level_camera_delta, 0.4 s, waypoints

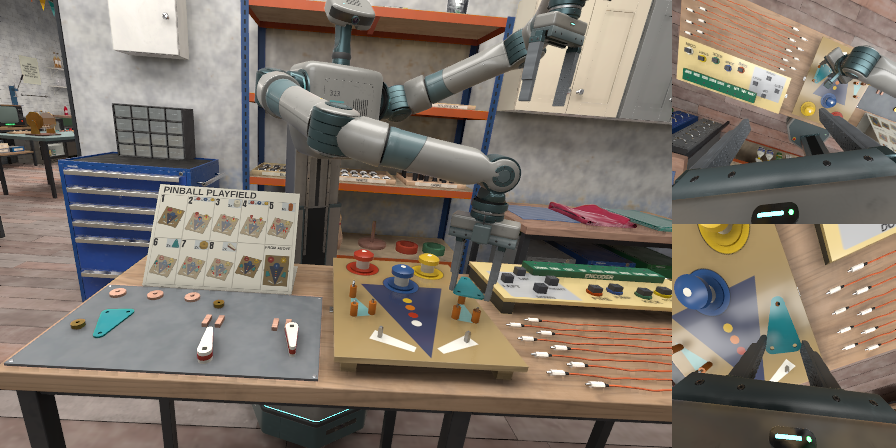R 323 338 662, 0 100 0, 86 1 -51, 62. L 484 -81 840, 0 100 0, -87 0 -49, 128. Base. Camera 452, 2 30 95, 100 -7 0

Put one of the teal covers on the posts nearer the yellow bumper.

R505510500500498499490 L499500500500500500500 B500500500
